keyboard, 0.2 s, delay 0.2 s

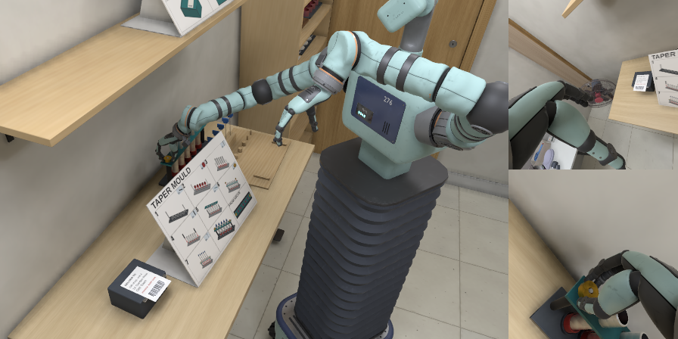R -264 941 1263, 1 100 -1, -98 1 20, 20, tips 12 24 104, 20 56 105, 5 57 104. L 118 515 801, 0 100 0, 86 0 51, 81, tips 13 10 103, 18 -89 104, 3 -90 105. Base. Camera 1067, 3 61 79, 100 -5 0

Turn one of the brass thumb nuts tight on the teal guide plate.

R> a1 s1 e19 x14 thumb -2 -15 8 index 1 7 3 middle 1 7 3
